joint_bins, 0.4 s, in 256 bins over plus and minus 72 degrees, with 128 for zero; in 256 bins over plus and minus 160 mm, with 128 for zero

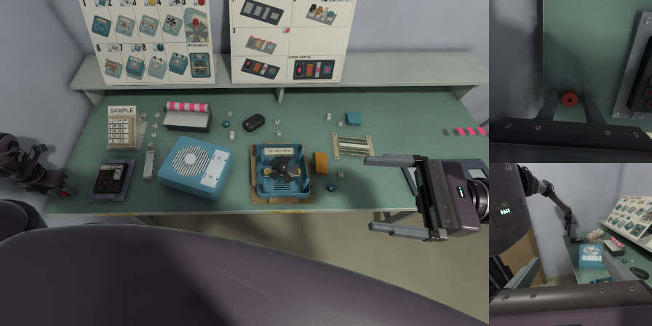R joints -44 68 43 131 -53 54 -139, 310 -165 363, -4 98 -21, 100 6 5, 110. L joints 65 87 -117 62 -41 21 -90, 244 690 13, 0 0 -100, 26 -96 0, 44. Torso joints 809. Base. Camera 118 18 703, 49 12 -86, 24 -97 0

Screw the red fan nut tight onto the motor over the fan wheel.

128 128 128 128 128 128 128 255 128 128 128 127 128 128 128 74 128 128 128 128
